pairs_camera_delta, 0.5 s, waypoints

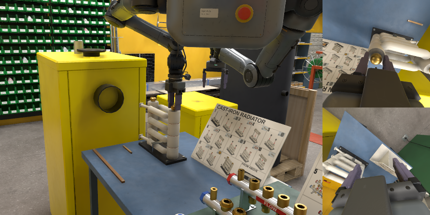R 273 -113 1468, -3 97 26, 98 7 -17, 94. L 61 -5 1337, -2 97 26, -56 -22 80, 42. Base. Camera 608, 3 -97 -26

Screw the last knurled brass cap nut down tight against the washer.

R: position x=+0 y=+0 z=+0 | L: position x=+1 y=+0 z=+0 rotation rx=+1.4 ry=-56.4 rz=-15.1 | base forward=+0 left=+0 turn_left=+0.0
